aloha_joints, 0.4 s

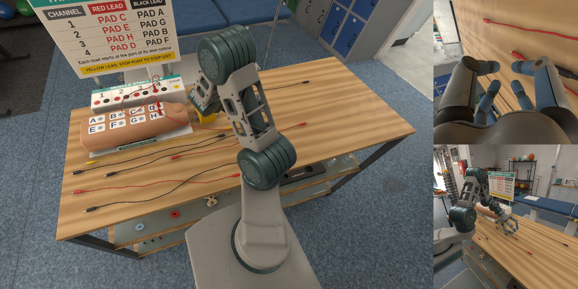R joints 21 -42 32 132 55 20 -50, 518 -223 886, 10 -78 -62, 64 52 -56, 36, tips 0 -27 157, 27 0 158, 0 27 157, -27 0 158. Torso joints 566. Base. Head -18 56. Camera 8 142 1526, 53 -18 -83, -31 -95 0
[0.366, -0.731, 0.551, 2.311, 0.956, 0.356, -0.879, 0.22, 0.000, -0.027, 0.157, 0.027, 0.000, 0.158, 0.000, 0.027, 0.157, -0.027, 0.000, 0.158, 0.566, 0.000, 0.000, 0.000, -0.316, 0.975]

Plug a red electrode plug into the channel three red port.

[0.359, -0.731, 0.614, 2.301, 0.962, 0.326, -0.839, 0.22, 0.000, -0.027, 0.157, 0.027, 0.000, 0.158, 0.000, 0.027, 0.157, -0.027, 0.000, 0.158, 0.566, 0.000, 0.000, 0.000, -0.314, 0.974]
